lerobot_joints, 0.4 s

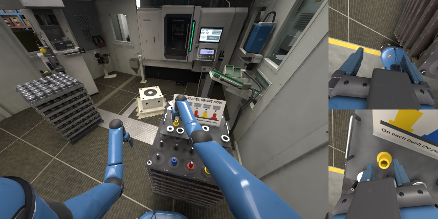R joints -13 57 38 1 -86 -7, 741 -53 246, 15 6 -99, 35 -94 0, 47. L joints 14 18 96 0 -114 -14, 519 323 178, 0 0 -100, 0 -100 0, 94. Torso joints 782. Base. Camera 114 6 911, 74 5 -67, 7 -100 0
{"right_j1.pos": -13.5, "right_j2.pos": 57.2, "right_j3.pos": 37.6, "right_j4.pos": 1.1, "right_j5.pos": -85.6, "right_j6.pos": -7.0, "right_grip.pos": 50, "left_j1.pos": 13.7, "left_j2.pos": 17.8, "left_j3.pos": 95.8, "left_j4.pos": 0.0, "left_j5.pos": -113.6, "left_j6.pos": -13.7, "left_grip.pos": 100, "t1.pos": 782.1, "forward.pos": 0.0, "left.pos": 0.0, "turn_left.pos": 0.0}

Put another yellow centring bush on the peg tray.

{"right_j1.pos": -13.5, "right_j2.pos": 57.1, "right_j3.pos": 37.0, "right_j4.pos": 1.1, "right_j5.pos": -84.9, "right_j6.pos": -7.0, "right_grip.pos": 50, "left_j1.pos": 13.7, "left_j2.pos": 17.8, "left_j3.pos": 95.7, "left_j4.pos": 0.0, "left_j5.pos": -113.6, "left_j6.pos": -13.7, "left_grip.pos": 100, "t1.pos": 782.0, "forward.pos": 0.0, "left.pos": 0.0, "turn_left.pos": 0.0}
